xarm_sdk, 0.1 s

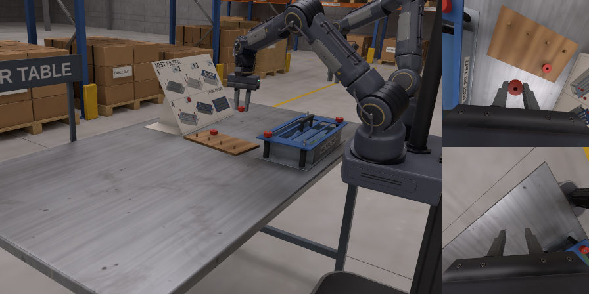R 390 -414 192, 0 0 -100, -82 57 0, 39. L 570 85 127, 1 0 -100, 99 17 1, 28. Base. Camera -144 1409 491, 49 -81 -33, -85 -53 5
right.set_servo_cartesian([389.6, -414.0, 192.5, 180.0, -0.2, -124.9])
right.set_gripper_position(299)
left.set_servo_cartesian([569.8, 85.1, 127.5, 179.7, 0.0, 99.7])
left.set_gripper_position(216)
base.move(0.0, 0.0, 0.0)

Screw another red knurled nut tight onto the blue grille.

right.set_servo_cartesian([389.7, -414.0, 192.4, 180.0, -0.2, -124.9])
left.set_servo_cartesian([544.7, 49.2, 134.8, 180.2, -0.1, 98.2])
left.set_gripper_position(2)
base.move(-0.1, 0.0, 0.0)
